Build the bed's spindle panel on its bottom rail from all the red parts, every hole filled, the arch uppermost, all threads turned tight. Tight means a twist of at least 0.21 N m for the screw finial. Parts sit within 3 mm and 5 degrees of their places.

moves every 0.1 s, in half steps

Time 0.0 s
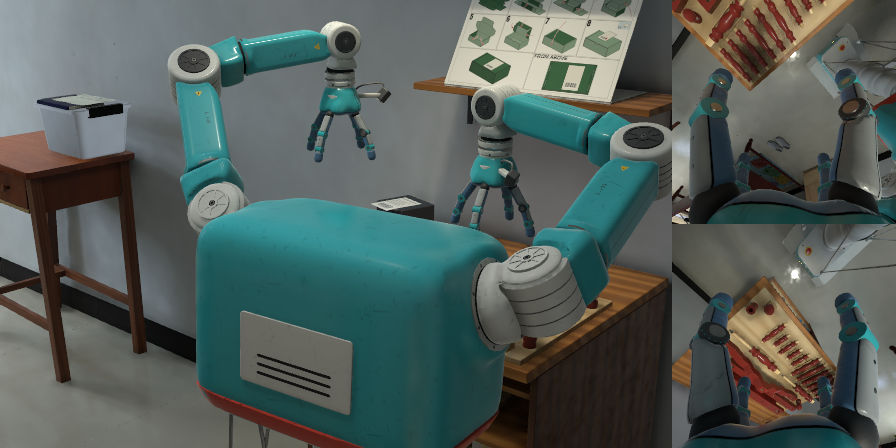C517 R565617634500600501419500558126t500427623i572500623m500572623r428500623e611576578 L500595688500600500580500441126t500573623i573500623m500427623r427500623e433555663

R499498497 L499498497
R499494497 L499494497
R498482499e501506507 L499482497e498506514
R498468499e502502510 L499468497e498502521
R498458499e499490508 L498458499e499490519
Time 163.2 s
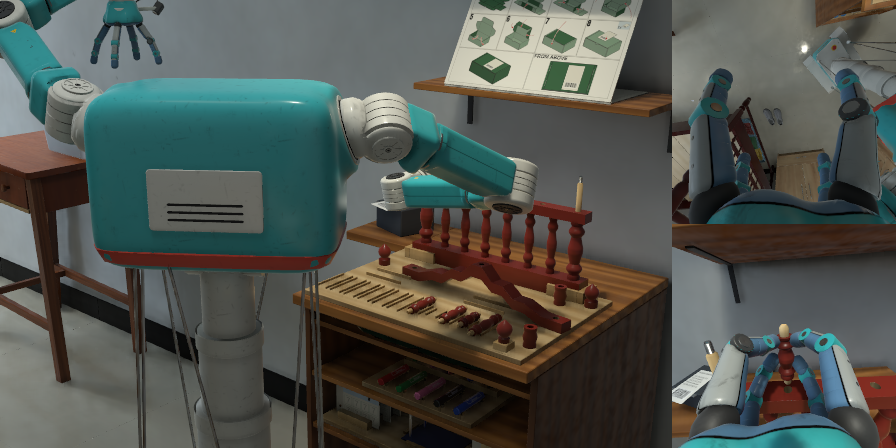C517 R567617756567487573554576463024t500485622i518500623m500522623r484500622e581609667 L384557754500600500599500487126t500573623i573500623m500427623r427500623e335537710

R499508497499500502500i479503488m499481491r514503493
R501510498i479503488m498480490r514503493
R501510498i479503488m498480490r514503493
R500508500i479503488m498480490r514503493
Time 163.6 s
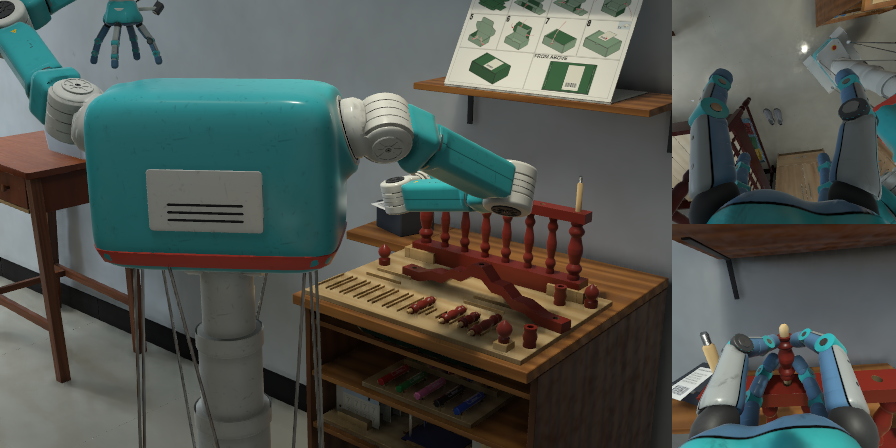C517 R567620756567488573554576463024t500485622i518500623m500522623r484500622e580610666 L384557754500600500599500487126t500573623i573500623m500427623r427500623e335537710

R498508499i479503488m498480490r514503493
R499508497i479503488m498480490r514503493
R501508498i479503488m498480490r514503493
R501506498i479503488m498480490r514503493
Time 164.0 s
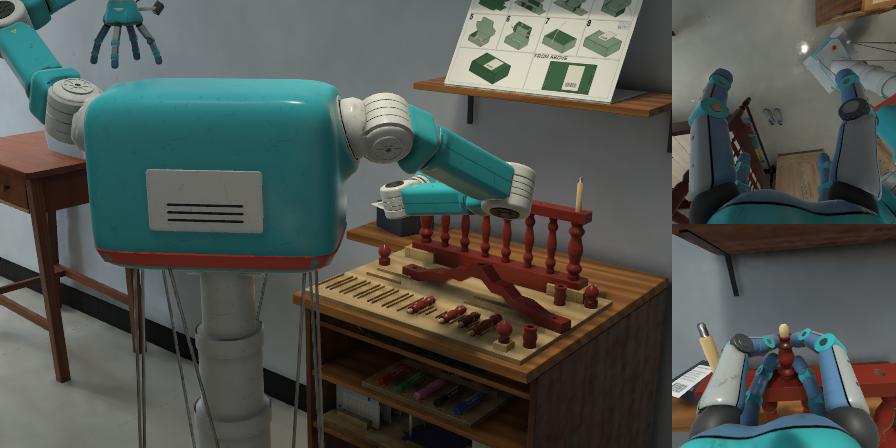C517 R566623756567488573554576463024t500485623i518500623m500522623r484500622e580611666 L384557754500600500599500487126t500573623i573500623m500427623r427500623e335537710

Ri479503488m498480490r514503493
Ri479503488m498482491r514504493
Ri479503488m498482491r514504493
R500500500i479503488m498482491r514504493
Ri479503488m498482491r514504493
Rt500511495i484502492m499486494r510503495
Rt500504499i494501498m500495499r504501499
Rt500499500i501500500m500501500r499500500
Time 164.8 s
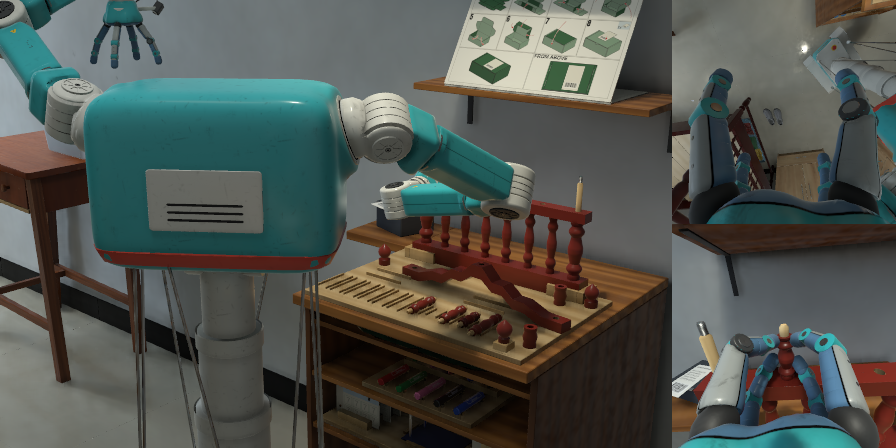C517 R566623756567488573554576463024t500484623i518500623m500522623r483500623e579611666 L384557753500600500599500487126t500573623i573500623m500427623r427500623e335537710

Rt500498500i502500500m500502500r498500500
Rt500498499i502500499m500503499r498500499
R501500498
Ri501500500m500503500
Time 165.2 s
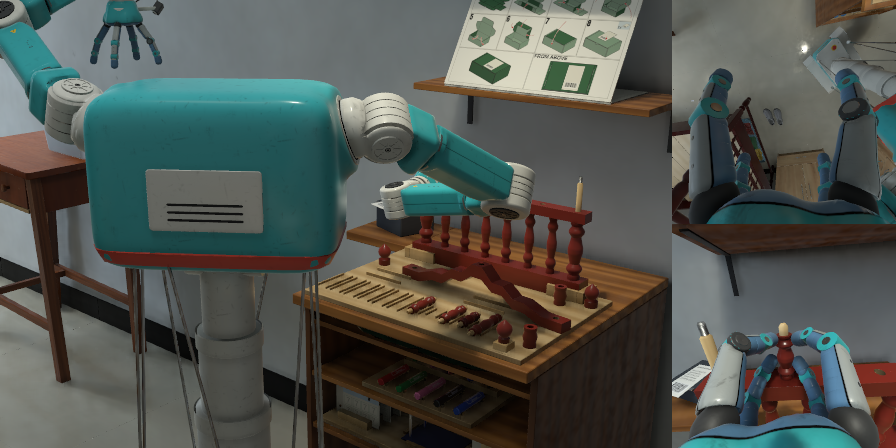C517 R566623756567488573554576463027t500482623i520500623m500522622r481500623e579611666 L384557753500600500599500487126t500573623i573500623m500427623r427500623e335537710

Rt500499500
Rm500504501
hold
Rm500505501
hold
Rm500506501
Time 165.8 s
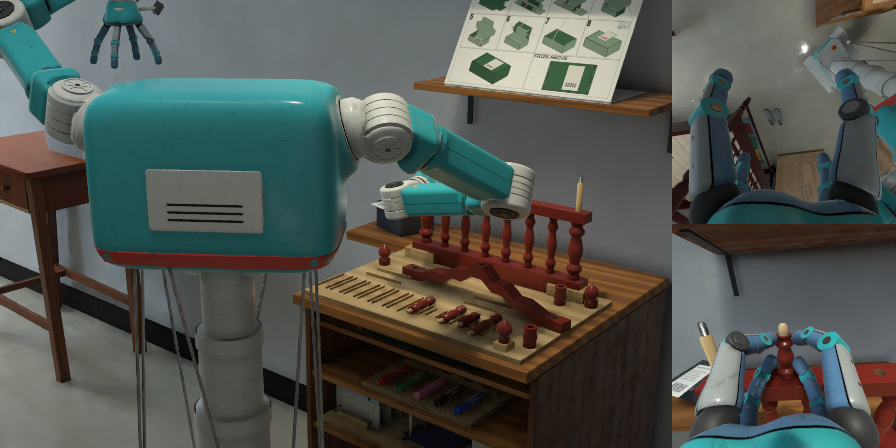C517 R566622756567488573554576463029t500481623i521500623m500523622r480500622e579611666 L384557753500600500599500487126t500573623i573500623m500427623r427500623e335537710

R498500495t500498500i502500500m500508501r498500500
R487496484m500509501
R476492468499500502500i502500500m500509501
R481504453490500509500
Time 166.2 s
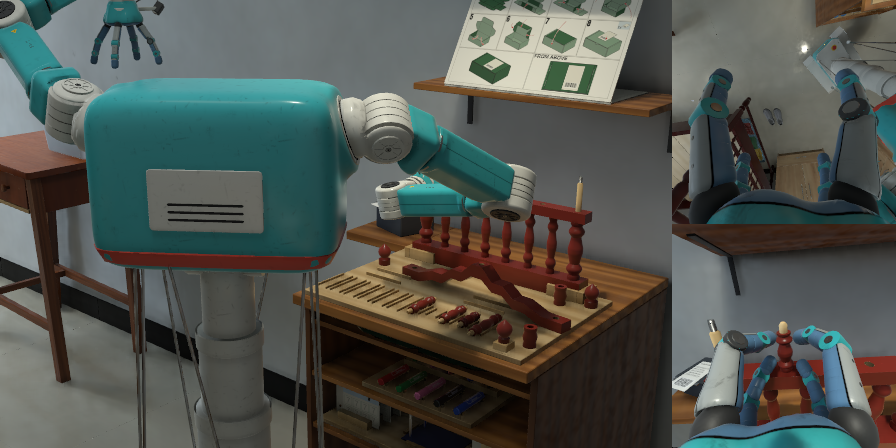C517 R563622752567490573553576462039t500479623i523500623m500531623r479500622e580612665 L384557754500600500599500487126t500573623i573500623m500427623r427500623e335537710

R494522446480500516500t500498500i501500500m500497500r498500501
R514538452476498520500m500493500
R527552461473498523500i501500500m500492500
R534556466472500525500t500499500
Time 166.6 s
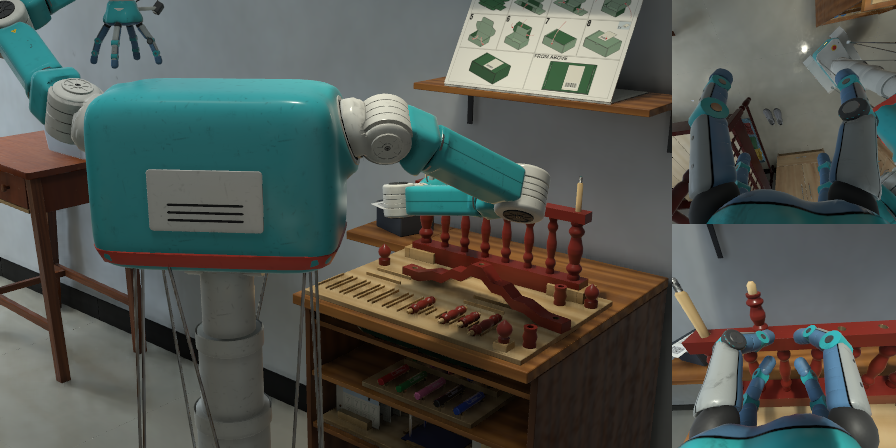C517 R567633742566515574541575448035t500477623i523500623m500525623r477500623e584610657 L384557753500600500599500487126t500573623i573500623m500427623r427500623e335537710

R533556468470500524500r499500500
R528550470470498524500
R518544473470498524500
R505534478470498524500
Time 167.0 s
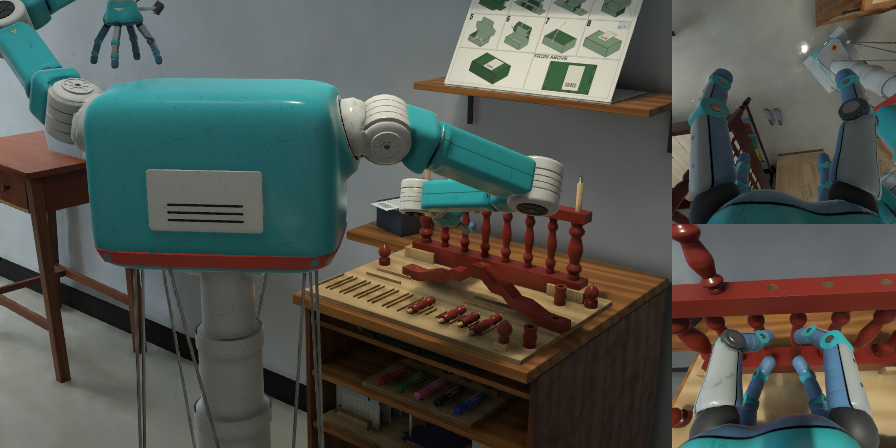C517 R571644736560542568529568433034t500477623i524500623m500524623r476500623e589604650 L384557753500600500599500487126t500573623i573500623m500427623r427500623e335537710

R494526482470498524500
R486516488472500525500
R478510491472500525500
R471506492470498524500
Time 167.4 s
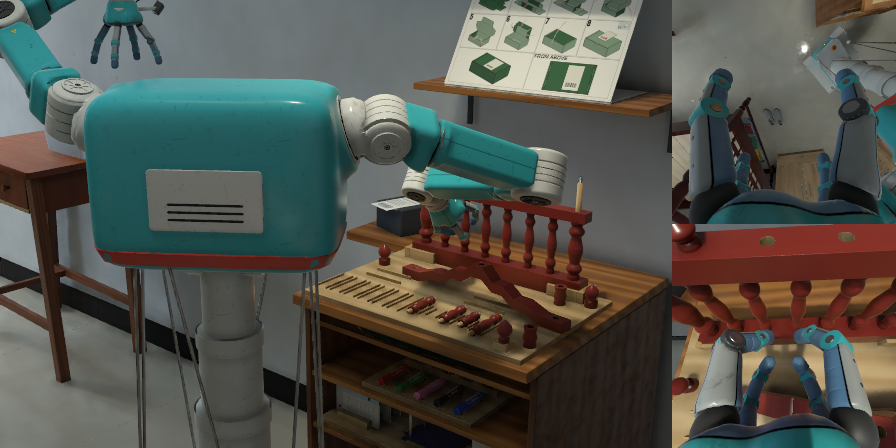C517 R567649734549566557518557419034t500477623i524500623m500524623r476500623e590600651 L384557753500600500599500487126t500573623i573500623m500427623r427500623e335537710

R464504492470498524500
R464504487470498524500
R463506480470498524500
R462510467470500524500
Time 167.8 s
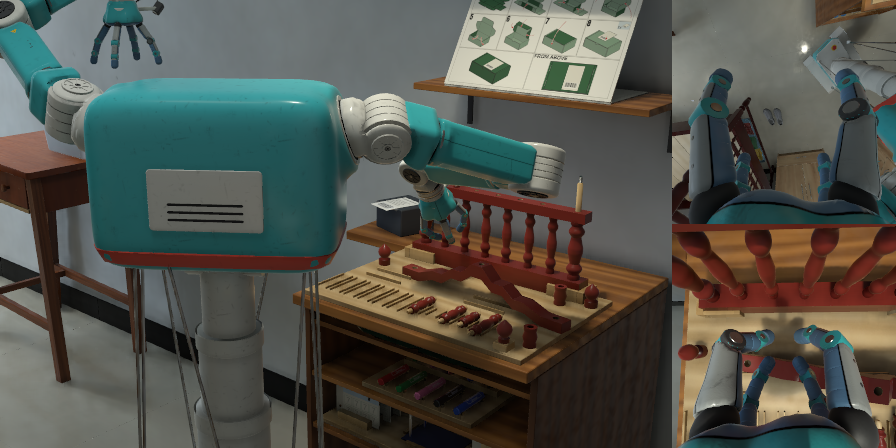C517 R559651730534585541510540409034t500477623i524500623m500524623r476500623e590598655 L384557754500600500599500487126t500573623i573500623m500427623r427500623e335537710

R462516452470500524500
R464524431473498523500
R464530414473498523500
R464532405474500522500
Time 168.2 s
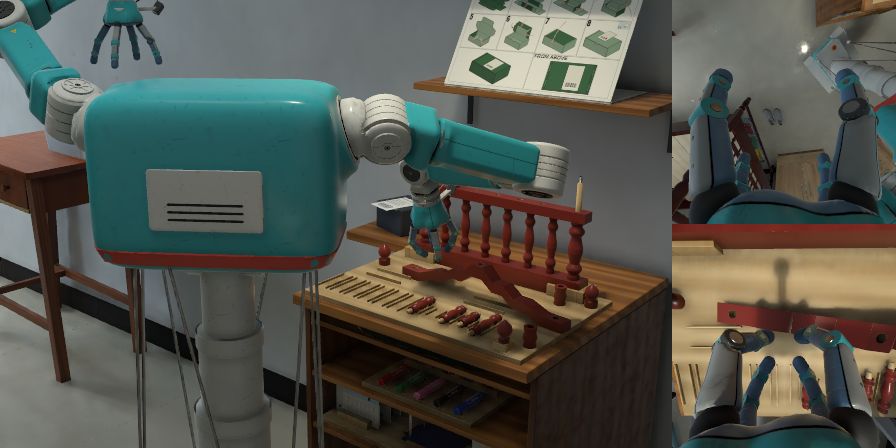C517 R550658714518596522506522403034t500477623i524500623m500524623r476500623e591597651 L384557753500600500599500487126t500573623i573500623m500427623r427500623e335537710

R466532404474500522500
R467532406476498520500
R471530414477498519500
R475524429480500516500
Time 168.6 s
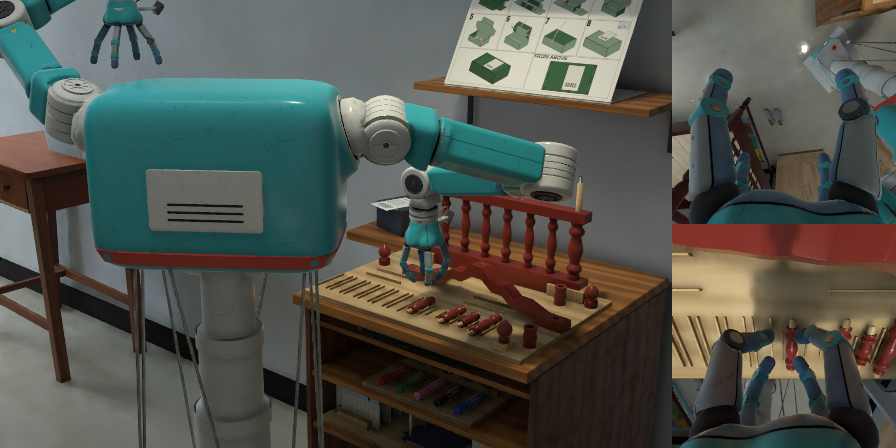C517 R543665695503600505505505400034t500477623i524500623m500524623r476500623e593596644 L384557753500600500599500487126t500573623i573500623m500427623r427500623e335537710

R480518448486500512500
R490508472492500508500
R498500490
R501498498
hold
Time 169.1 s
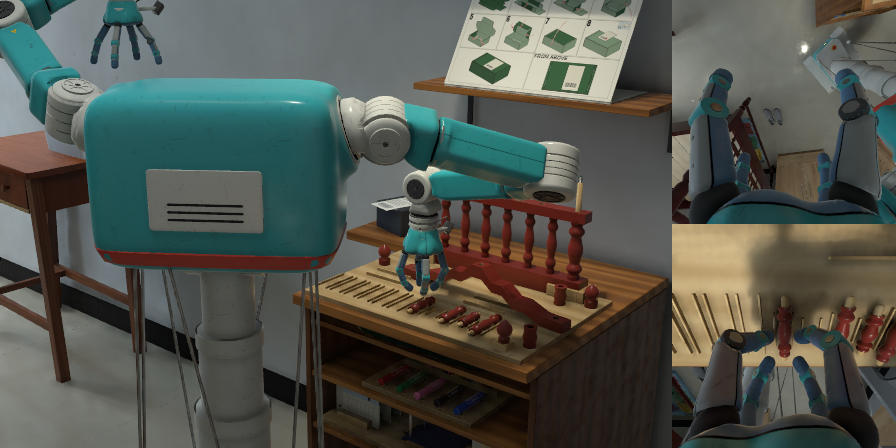C517 R541667689499600501505501400034t500477623i524500623m500524623r476500623e593596641 L384557753500600500599500487126t500573623i573500623m500427623r427500623e335537710

R500500500
R500512500501500498500
R501526498
R501532498
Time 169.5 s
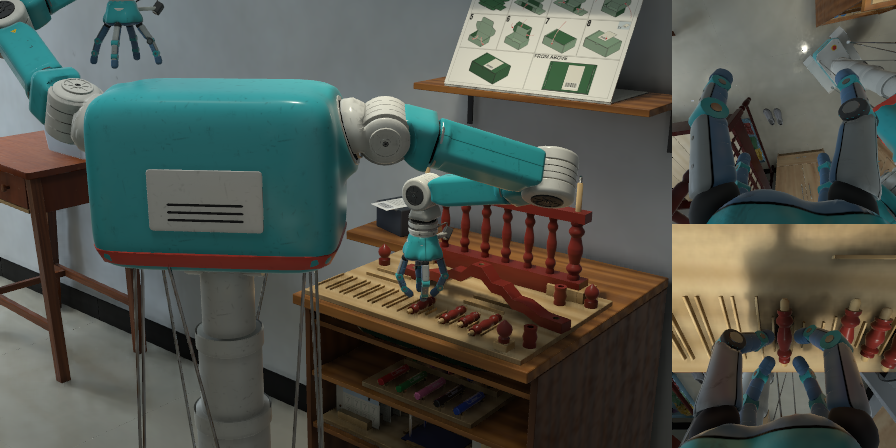C517 R541671689500600501505501400034t500477623i524500623m500524623r476500623e592598641 L384557753500600500599500487126t500573623i573500623m500427623r427500623e335537710

R501528498503498499500
R501524498
R500520500500500500500
R500510500
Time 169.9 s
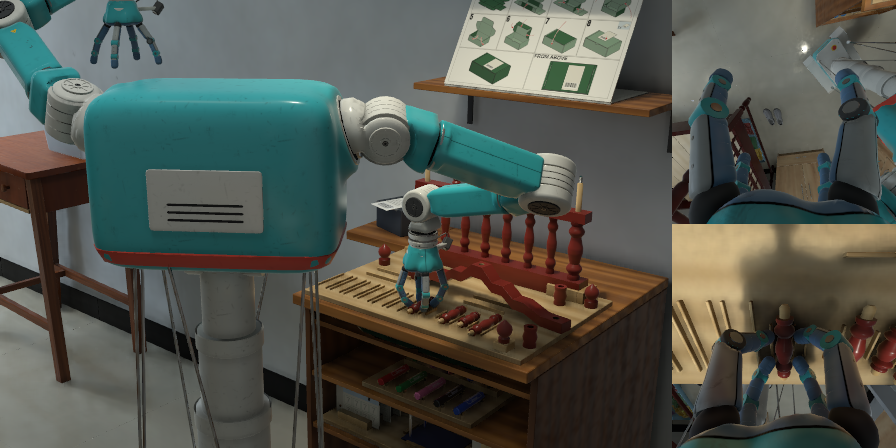C517 R541676690500600501505501400033t500477622i524500623m500524623r477500622e591601640 L384557753500600500599500487126t500573623i573500623m500427623r427500623e335537710

hold
Rt500499501
Rr499500501
Rt500502501i496500500m500496500r502500501
Rt500504501i495500500m500495500r504500501
Rt500505500i499500500m500495500
Rt500506500i500500499m500500499r505500500
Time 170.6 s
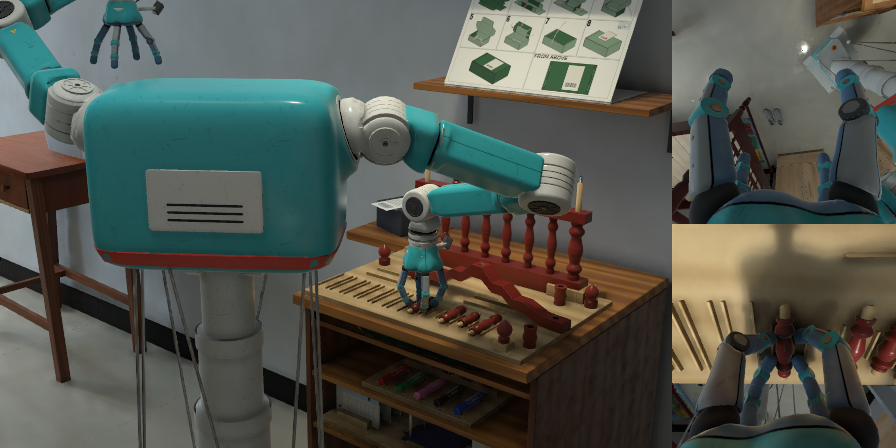C517 R541676690500600502506502400029t500481623i523500624m500522624r479500623e591601640 L384557753500600500599500487126t500573623i573500623m500427623r427500623e335537710

Rt500506500m500500499r506500500
Rt500505500
Rt500500499r505500500
Rt500502499i499500500m500497499r502500499
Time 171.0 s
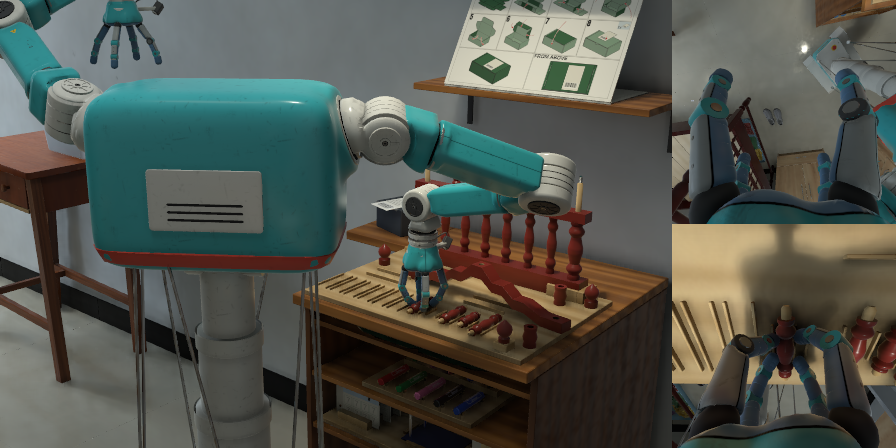C517 R541676690500600502506502400027t500484623i523500623m500524624r483500624e591601640 L384557753500600500599500487126t500573623i573500623m500427623r427500623e335537710

Rt500507497i492500497m500489496r509500496
Rt500512495i484500494m500482493r516500492
Rt500514492i481500491m500478489r520500489
R501498498i486500493m500477489
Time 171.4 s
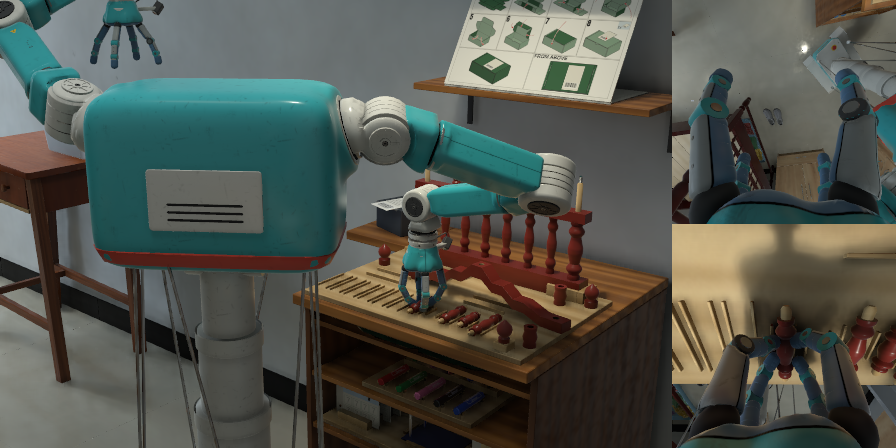C517 R541676690500600501506501400024t500486623i518500621m500523624r485500622e591601640 L384557753500600500599500487126t500573623i573500623m500427623r427500623e335537710

R501494498t500513493i487500494
R501486498
R501476498i486500493m500485493e504492495
R500460500
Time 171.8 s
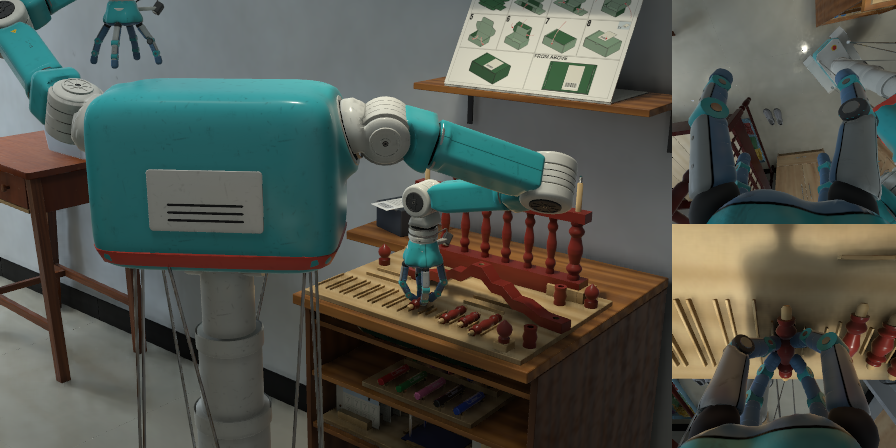C517 R541673690500600501505501400019t500487622i518500621m500518622r486500622e592600640 L384557753500600500599500487126t500573623i573500623m500427623r427500623e335537710

R501450498
R500448500
R500458500
R498474499
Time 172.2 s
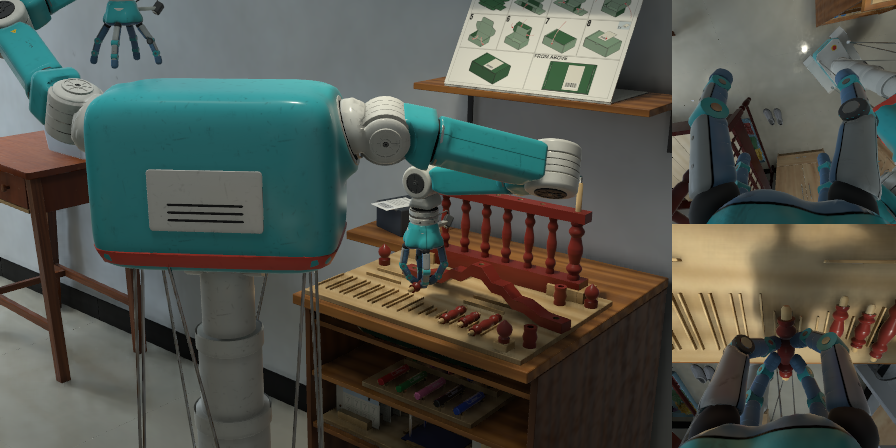C517 R541664690500600501506501400019t500487622i518500621m500519622r486500622e594594641 L384557753500600500599500487126t500573623i573500623m500427623r427500623e335537710

R499490497
hold
hold
R510486513507500494500
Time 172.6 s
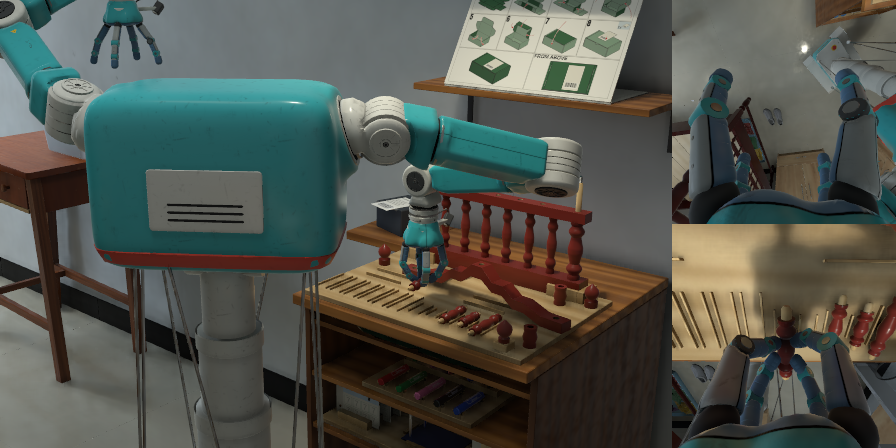C517 R542663690500600502506502400018t500487622i518500621m500519622r486500622e594593641 L384557753500600500599500487126t500573623i573500623m500427623r427500623e335537710

R520472530514500488500i485499493m499485493r516499491
R529460545520500482500
R535454551524500480500i485499493m499485493r516499491
R541448558527500477500i485499492m499485493r516499491
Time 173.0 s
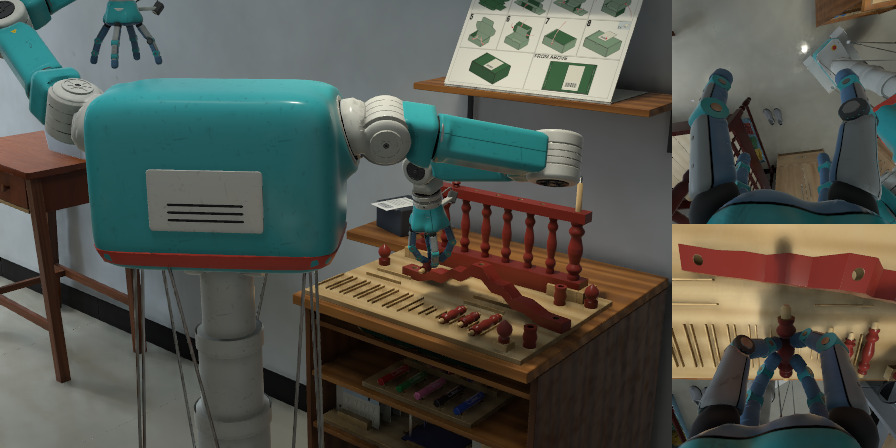C517 R548655699512598515506514401018t500488622i518500622m500519622r486500622e594590643 L384557754500600500599500487126t500573623i573500623m500427623r427500623e335537710

R542446561528500475500i485499491m499485492r517499490
R539446562528500475500t500507496i489500494m500484492r515500491
R539446562529500473500i495500498
R537450557528500475500t500501500i496500499
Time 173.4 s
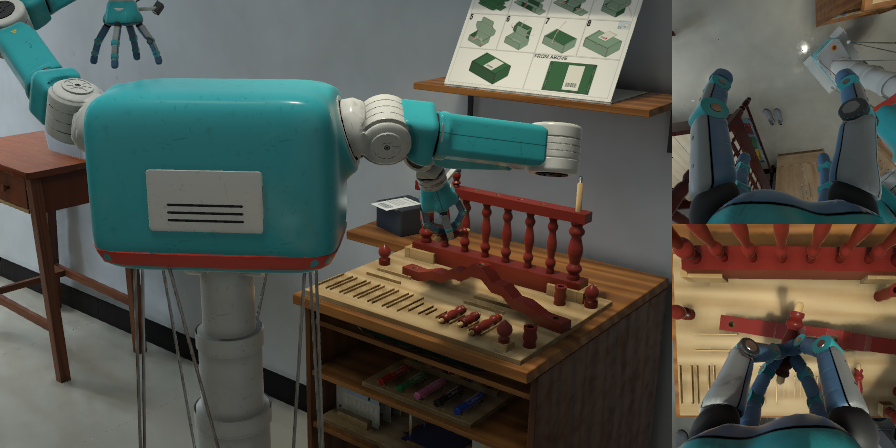C517 R558642714532587537511535407009t500497617i509500617m500518622r489500621e595586646 L384557754500600500599500487126t500573623i573500623m500427623r427500623e335537710

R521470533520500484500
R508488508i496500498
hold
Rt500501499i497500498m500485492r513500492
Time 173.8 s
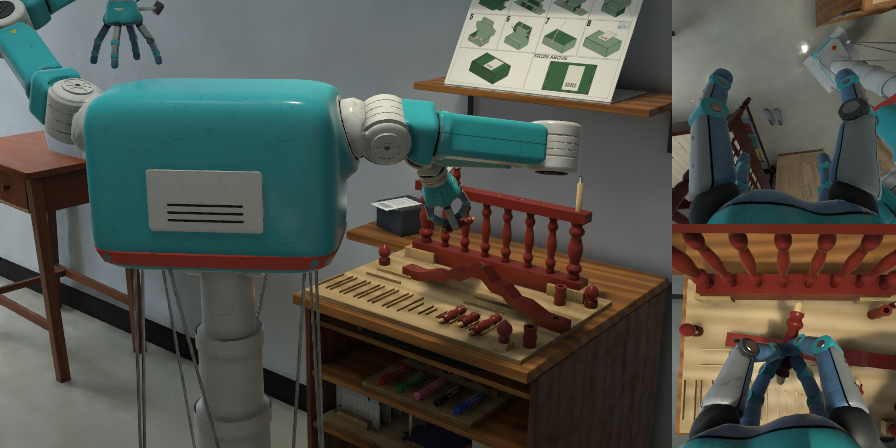C517 R560640717536583542513540409009t500496618i509500617m500518622r489500621e595586647 L384557753500600500599500487126t500573623i573500623m500427623r427500623e335537710

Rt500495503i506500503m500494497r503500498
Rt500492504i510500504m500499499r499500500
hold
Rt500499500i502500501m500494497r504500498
